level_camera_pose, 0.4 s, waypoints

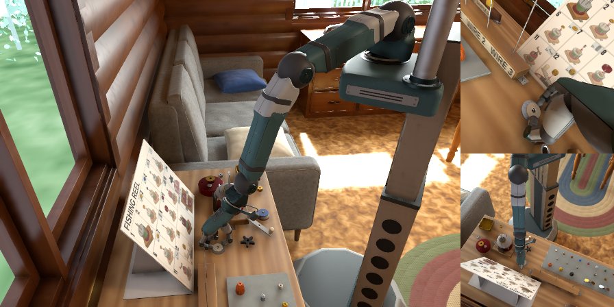R -56 839 753, 4 100 -9, -95 1 -32, 15, tips 17 24 107, 17 65 108, 7 43 66. Base. Camera 839, -1 54 84, 100 1 0
R486710438504600491405501468015t500500500i500500500m500500500 B500500500

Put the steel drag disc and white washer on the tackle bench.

R486710437504600491405501468000t499503498i501494498m500501496
